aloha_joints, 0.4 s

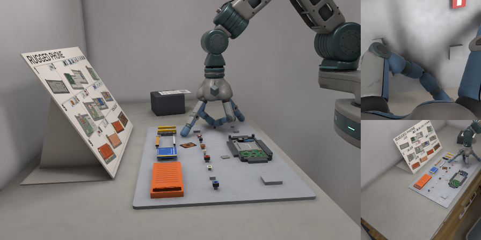R joints 65 -76 31 107 -1 41 58, 510 -69 3, 1 1 -100, 70 -72 0, 1, tips 0 -10 128, 122 0 140, 0 10 128, -123 0 139. Torso joints 536. Camera 524 933 286, 9 -97 -24, -100 -8 -4
[1.132, -1.332, 0.544, 1.867, -0.015, 0.717, 1.011, 0.01, 0.000, -0.010, 0.128, 0.122, 0.000, 0.140, 0.000, 0.010, 0.128, -0.123, 0.000, 0.139, 0.536]

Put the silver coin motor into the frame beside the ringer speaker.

[1.127, -1.328, 0.503, 1.866, -0.016, 0.760, 1.011, 0.00, 0.000, -0.007, 0.125, 0.122, 0.000, 0.141, 0.000, 0.004, 0.123, -0.123, 0.000, 0.140, 0.536]
